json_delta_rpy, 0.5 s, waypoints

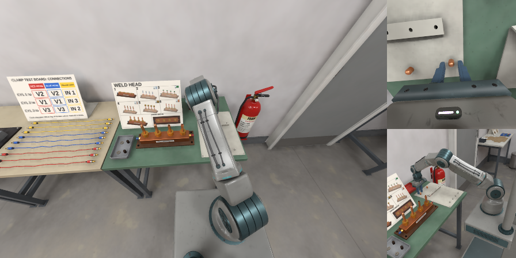R 687 62 29, 0 0 -100, -2 100 0, 30. Base. Head -2 50. Camera 1 147 678, 65 -3 -76, -4 -100 0

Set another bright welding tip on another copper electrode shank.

{"arm": {"position": {"x": -0.1, "y": -0.4, "z": -11.3}, "rotation": {"roll": 0.0, "pitch": -0.1, "yaw": 0.0}}, "head": {"pan": 0.1, "tilt": 0.0}}
